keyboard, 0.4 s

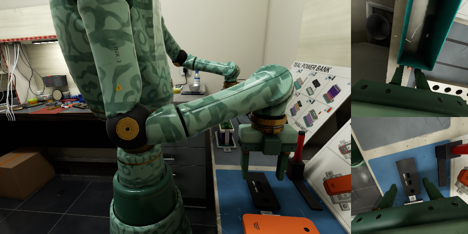R 192 288 371, 1 100 0, 99 -1 -14, 68. L 282 317 978, 0 100 1, -14 1 -99, 28. Base. Camera 338, -2 33 94, 100 6 0

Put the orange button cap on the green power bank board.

L> f2
